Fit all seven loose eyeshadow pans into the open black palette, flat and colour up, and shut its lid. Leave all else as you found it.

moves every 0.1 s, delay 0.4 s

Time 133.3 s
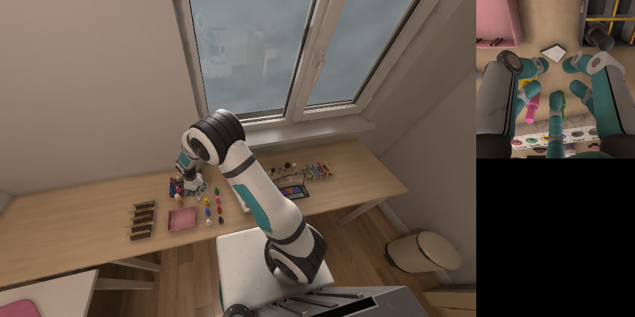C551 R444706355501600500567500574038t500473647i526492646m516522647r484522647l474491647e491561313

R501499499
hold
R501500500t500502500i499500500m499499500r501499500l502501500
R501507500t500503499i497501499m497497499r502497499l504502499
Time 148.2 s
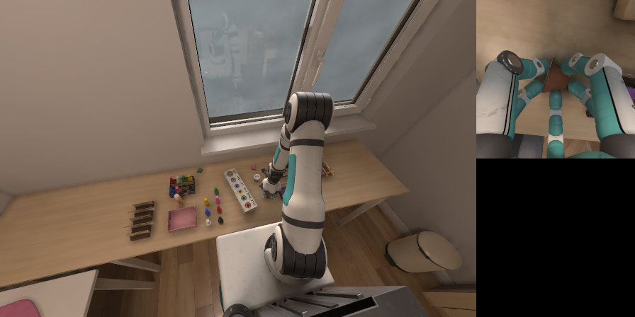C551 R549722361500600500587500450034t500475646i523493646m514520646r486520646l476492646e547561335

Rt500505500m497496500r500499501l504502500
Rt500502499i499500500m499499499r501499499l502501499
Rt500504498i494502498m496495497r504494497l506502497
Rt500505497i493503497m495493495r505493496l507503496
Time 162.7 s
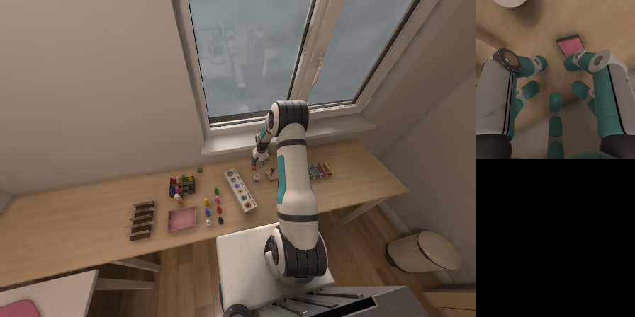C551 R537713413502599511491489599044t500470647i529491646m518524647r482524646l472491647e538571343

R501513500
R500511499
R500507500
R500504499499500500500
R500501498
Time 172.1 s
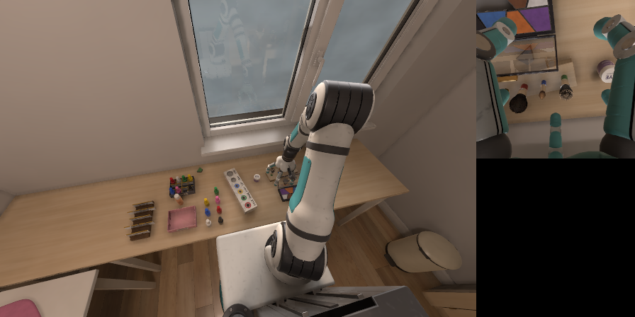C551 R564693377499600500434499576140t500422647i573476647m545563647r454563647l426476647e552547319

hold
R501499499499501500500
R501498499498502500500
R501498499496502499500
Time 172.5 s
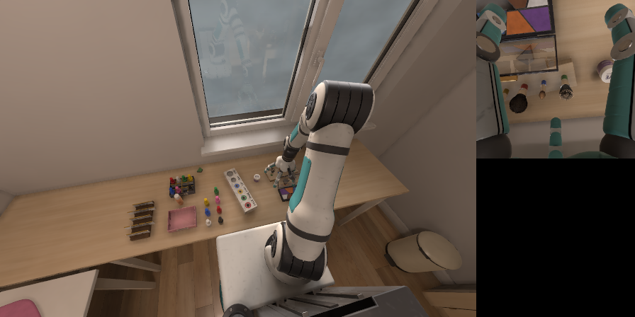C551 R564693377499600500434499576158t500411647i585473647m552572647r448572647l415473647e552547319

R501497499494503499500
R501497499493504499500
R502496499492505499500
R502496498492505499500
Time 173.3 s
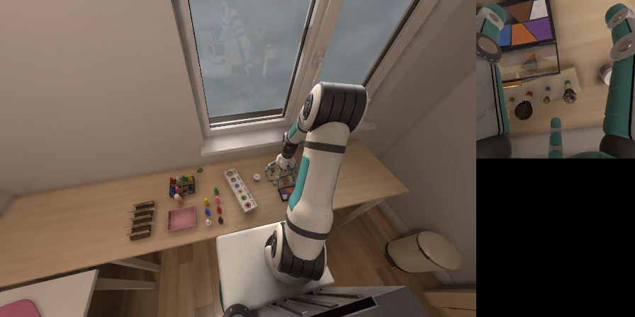C551 R565692376501599487441511580158t500411647i585473647m552572647r448572647l415473647e552549322

R501496499492505499500
R502497498492505499500
R502497498492505499500
R502497498492505499500
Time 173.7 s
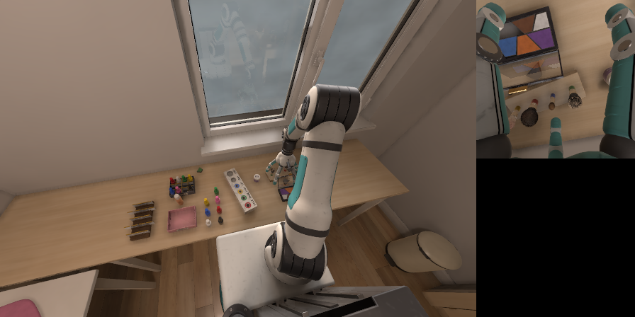C551 R565690376502597476447521582158t500411647i585473647m552572647r448572647l415473647e552552325

R502496499492504499500
R502497499492504499500
R502497499492505499500
R502497498492505499500
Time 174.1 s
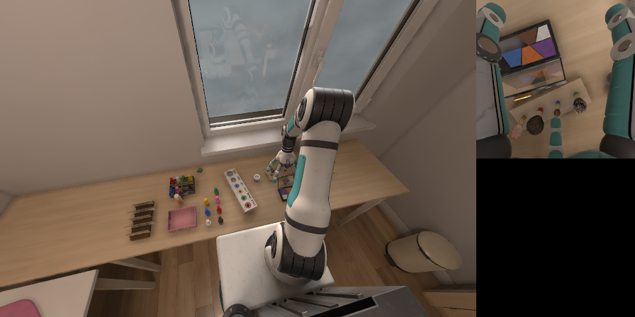C551 R566689375501593464453532582158t500411647i585473647m552572647r448572647l415473647e553555329

R502496498492505499500
R502497498492505498500
R502497499492504498500
R501497499493504499500
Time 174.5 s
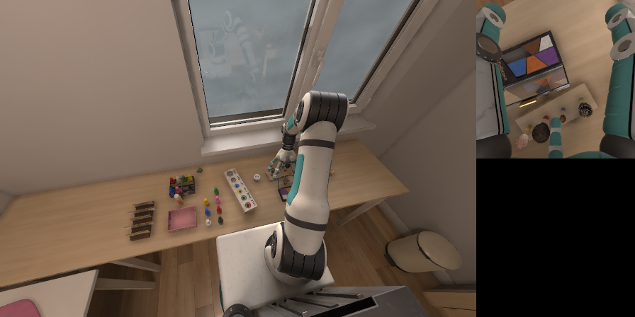C551 R567688375500588453460543581158t500411647i585473647m552572647r448572647l415473647e553559333

R501497499494504499500
R501497498495503499500
R501498498496502500500
hold
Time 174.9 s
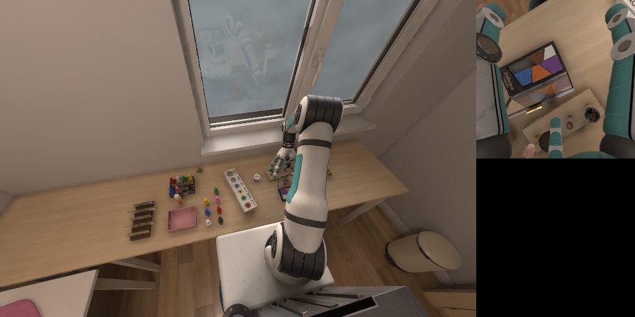C551 R567686374498582443466553578158t500411647i585473647m552572647r448572647l415473647e554564336

hold
hold
R502502499
R503507498500501499500
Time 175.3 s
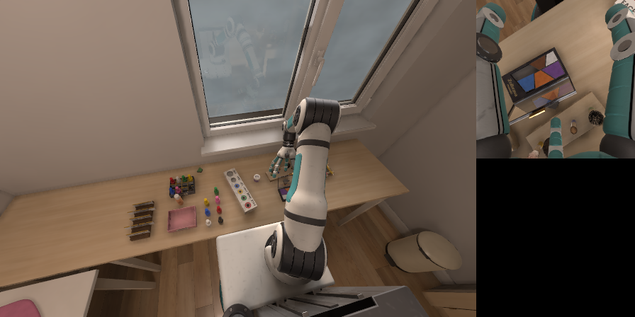C551 R568685374496578438470558575158t500411647i585473647m552572647r448572647l415473647e555567339

R504513497
R505517496500500500500
R506520495
R507521494
R506521494
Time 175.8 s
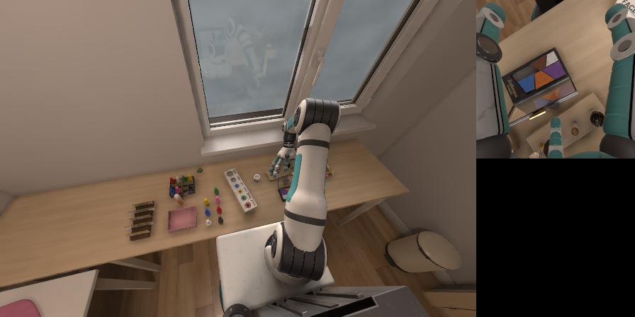C551 R568687373496578438470559575158t500411647i585473647m552572647r448572647l415473647e556568339

R506520494
R505519495
R505516495
R503512496
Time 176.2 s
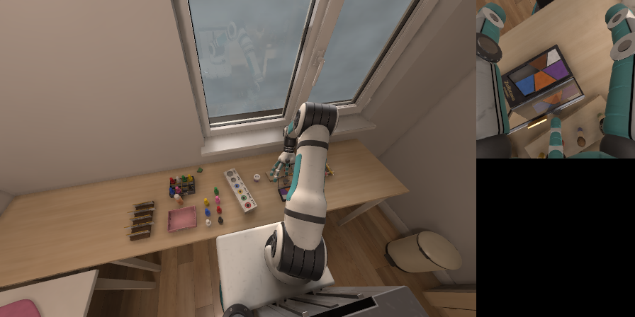C551 R571695372496578438470559575158t500411647i585473647m552572647r448572647l415473647e558573342

R502508497
R501504498
hold
hold
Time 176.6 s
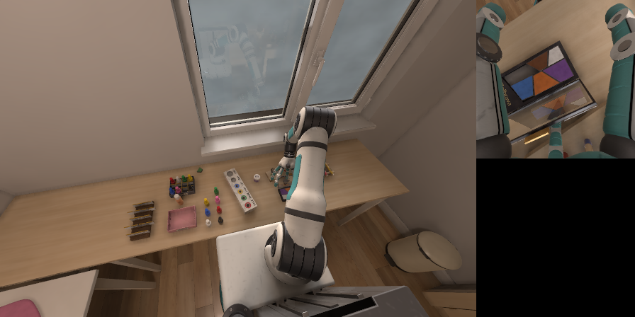C551 R573704370496578438470559575158t500411647i585473647m552572647r448572647l415473647e560578344

R500499499
hold
hold
R499499499
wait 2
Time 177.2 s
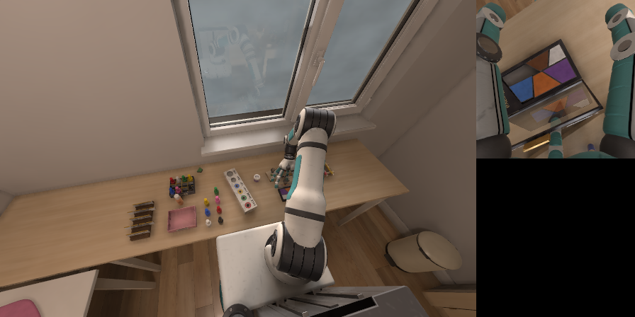C551 R574706369496578438470559575158t500411647i585473647m552572647r448572647l415473647e560579345

hold
R501503498
R502506498
R502505498
R501503499
R499503498r499502499
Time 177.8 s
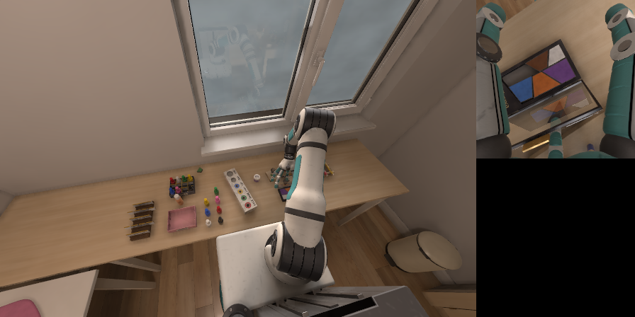C551 R573706369496578438470559575158t500411647i585473647m552572647r448572647l415473647e560579345

R498502497r498503498
R495502496499500501500
R492501496r498504498
R489501496r500505499
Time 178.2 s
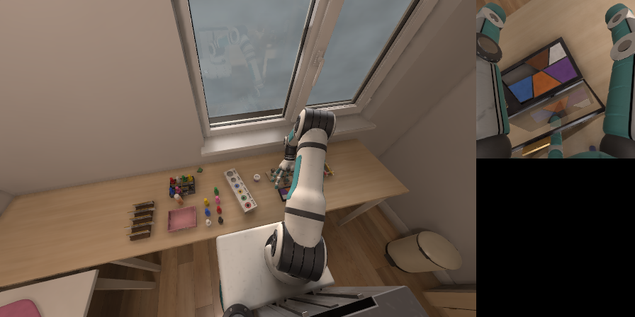C551 R574708370497579439470558576158t500411647i585473647m552572647r449569648l415473647e561580345

R487501496
R485501495r501506499
R485501494
R486501495
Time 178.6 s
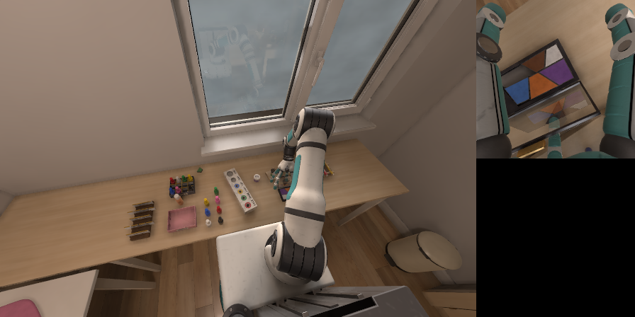C551 R572708369497579439470557576158t500411647i585473647m552572647r447569647l415473647e560579345

R487502495r502506499
R489502496
R491502496r502506498
hold
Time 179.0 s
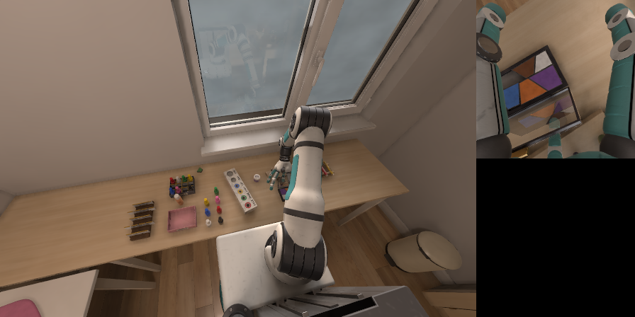C551 R566708368497579439471557576158t500411647i585473647m552572647r446571647l415473647e557577345

hold
hold
R499501497
R497501497
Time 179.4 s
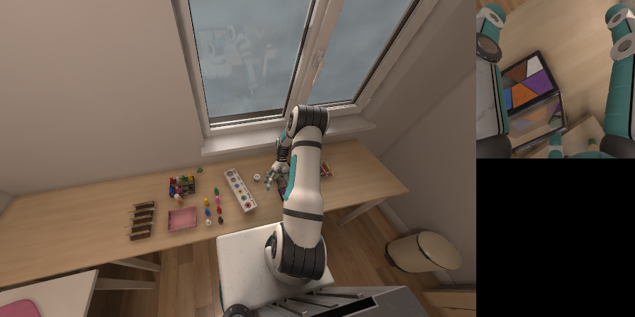C551 R562708367497580439471557577158t500411647i585473647m552572647r448572647l415473647e554576345

R494502496
R491502494
R487502492r500504499
R484502491
R483502491r500503499
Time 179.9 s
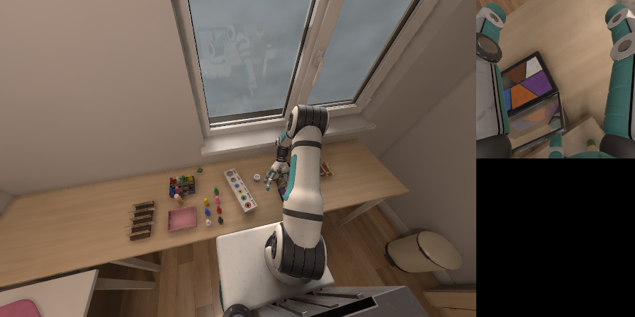C551 R562708367497579439471557577158t500411647i585473647m552572647r448573646l415473647e554576345

R483502490
R484502488
R484501485r501503500
R485501483
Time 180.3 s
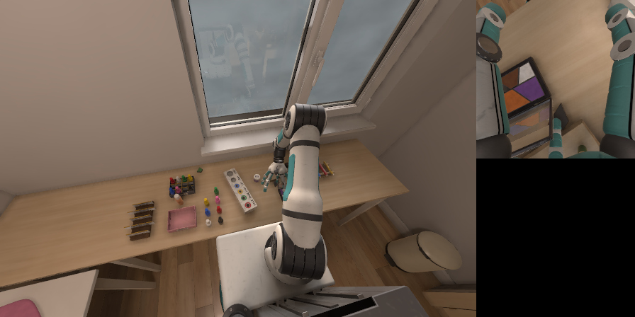C551 R557708365497580439471557577158t500411647i585473647m552572647r448573646l415473647e551575344

R486502481r501502500
R487502481r502501500
R488502482
R490502485
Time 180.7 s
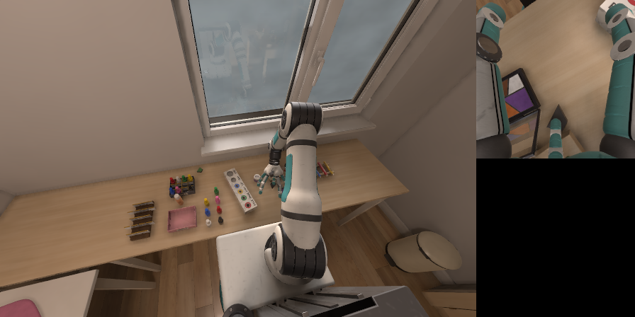C551 R550708361497580440471557577158t500411647i585473647m552572647r447573646l415473647e548572343

R493501488
R495501491
R497501494r501502500
R499499496
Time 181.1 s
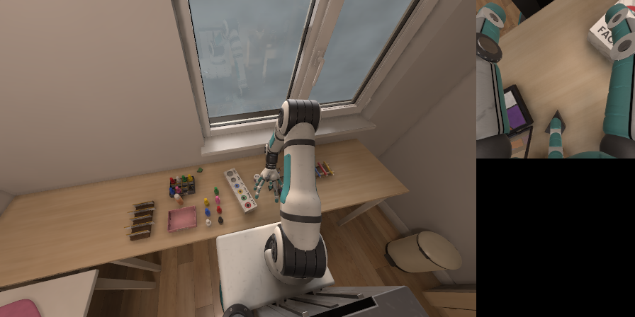C551 R545708354497580440471557577158t500411647i585473647m552572647r448572646l415473647e545569342

R500496497r501502500
hold
Rr499499500
Rr499498501
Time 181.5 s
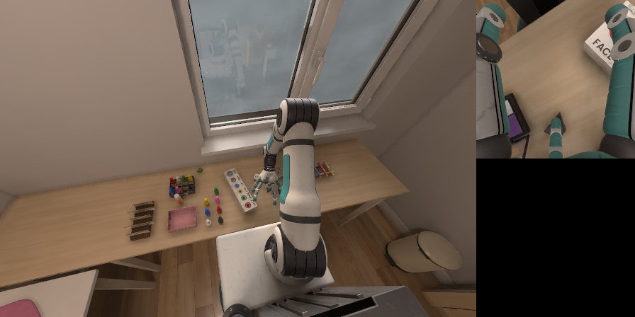C551 R543708351497579439470557577158t500411647i585473647m552572647r448572646l415473647e543568341

Rr499498501
Rt500501500i499500500m499499500r500498500l501500500
R500497499t500505500i496501500m497496500r503495500l504501500
R500494499t500508500i493502500m495494500r505493500l508502500
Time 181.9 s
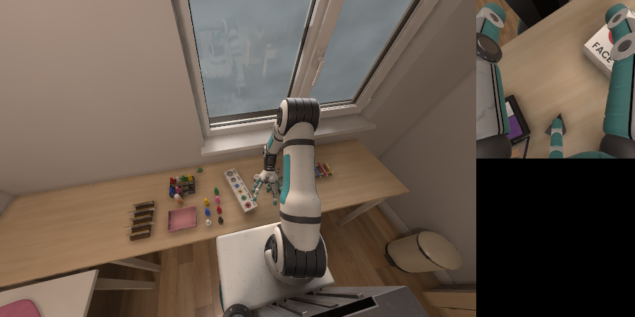C551 R542707350496578438470558576158t500411647i585473647m552572647r448574646l415473647e543568341

R500492499501498500500t500510499i491503499m494492499r506492499l510503499
R501491499503496501500t500509499i490503499m494492499r506492499l510503499
R501490499504494502500t500507499i490503499m494491499r506492499l509503499
R500490499505493502500t500506500i490503500m494491500r506492500l509503500
R500490499505493502500t500506500i490503500m494491500r506491500l510503500
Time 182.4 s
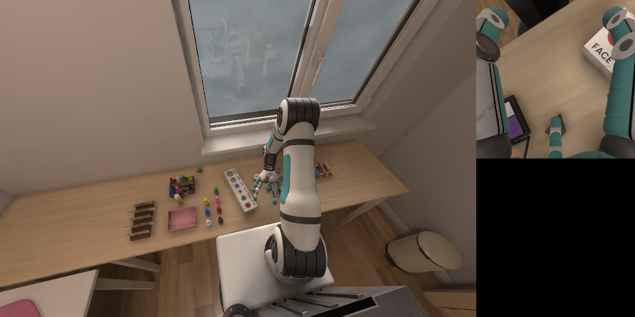C551 R542706350496578438470558575152t500415647i581474647m549568647r451568647l419474647e543567340

R500490500505493502500t500507500i490503500m493491500r507491500l511504500
R501490501505493503500t500508500i489503500m493491500r507490500l511504500
R501491502505492503500t500508500i489504500m493490500r507490500l511504500
R502492503505492502500t500508500i489504500m493490500r507490500l511503500
